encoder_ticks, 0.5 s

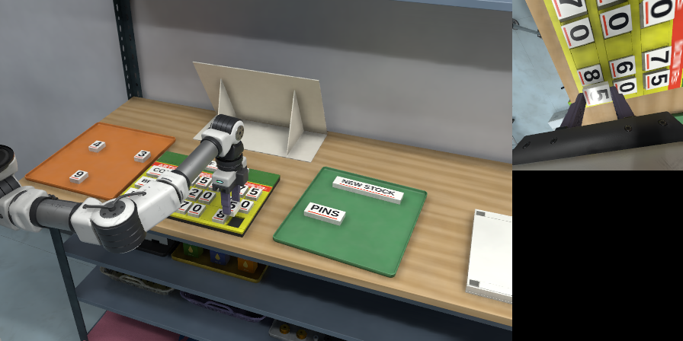R joints 68 96 -81 90 -85 98 -97, 748 -216 947, 1 0 -100, 87 49 1, 45. Torso joints 592. Base. Camera 103 -1171 1801, 51 67 -55, 79 -61 -1
2826,3135,1124,3072,1086,3167,948,45,592,0,0,2048

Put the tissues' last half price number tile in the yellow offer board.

2835,3126,1115,3057,1077,3159,910,35,592,0,0,2048
